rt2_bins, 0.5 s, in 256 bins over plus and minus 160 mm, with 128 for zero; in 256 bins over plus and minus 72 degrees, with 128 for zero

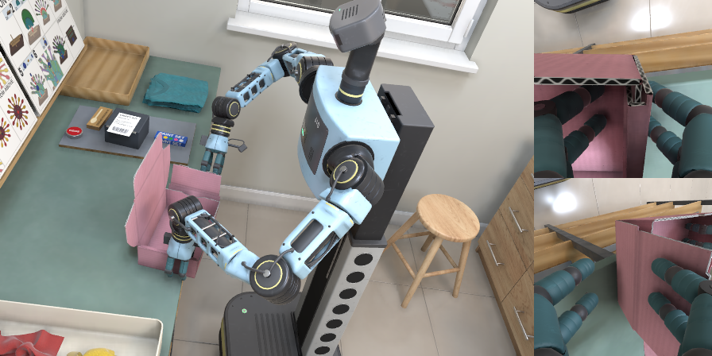R 341 -158 899, 17 59 -79, 23 75 62, 50, tips 19 -33 131, 19 33 131, -19 33 131, -19 -33 131. L 427 129 817, 0 -1 -100, 29 96 -1, 31, tips 18 24 131, 19 -24 131, -19 -24 131, -19 24 131. Base. Camera 506 1050 1960, -21 -74 -64, -98 12 18

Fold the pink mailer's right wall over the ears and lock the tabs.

0 136 156 131 128 128 128 127 128 126 128 128 130 128 128 131 128 128 126 128 128 128 128 128 128 128 173 128 128 128 128 128 128 128 128 128 128 128 128 128 128 128
